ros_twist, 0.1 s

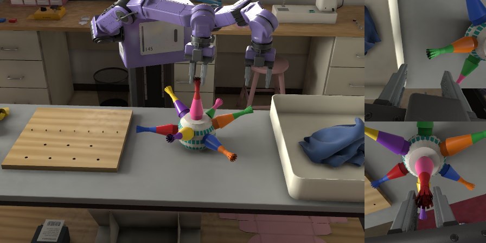R 603 2 267, 14 -11 -98, 53 85 -2, 28. L 654 204 255, 0 0 -100, -51 -86 0, 58. Base. Camera 1866 -440 940, -81 25 -53, 29 96 0

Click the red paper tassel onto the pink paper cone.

right_twist: {linear: {x: 0.002, y: -0.001, z: -0.022}, angular: {x: 0.00, y: 0.00, z: 0.00}}
right_gripper: {position: 0.023}
left_twist: {linear: {x: 0.000, y: 0.000, z: 0.000}, angular: {x: 0.00, y: 0.00, z: 0.00}}
left_gripper: {position: 0.058}
cmd_vel: {linear: {x: 0.000, y: 0.000}, angular: {z: 0.00}}
